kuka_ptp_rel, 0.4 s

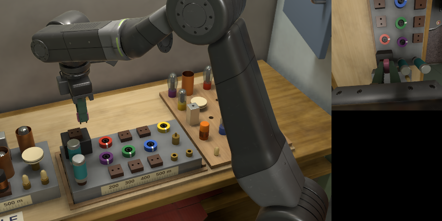R joints -34 35 71 0 75 131, 540 247 968, -1 -1 -100, -99 12 0, 12. Torso joints 375. Base. Camera -268 468 1575, 70 -40 -59, -49 -87 1

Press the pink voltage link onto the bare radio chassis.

PTP_REL {A1 -1.12, A2 2.98, A3 -1.57, A4 0.00, A5 -1.43, A6 1.11}
GRIP(0.0)
